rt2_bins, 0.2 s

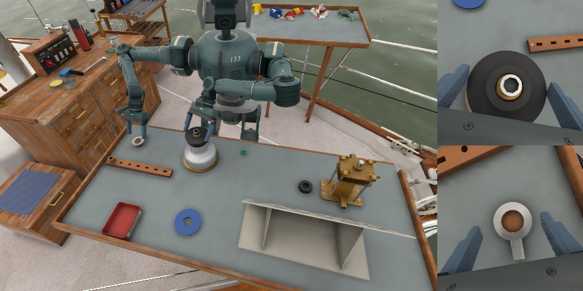R 361 -384 956, 41 -7 -91, -16 -99 0, 77. L 389 -47 1060, 61 -22 -76, -35 -94 0, 103. Base. Camera 997 249 1724, -63 -21 -75, -26 96 -5

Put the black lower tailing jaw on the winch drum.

0 128 128 128 128 128 128 76 128 128 122 128 128 128 35 128 128 128
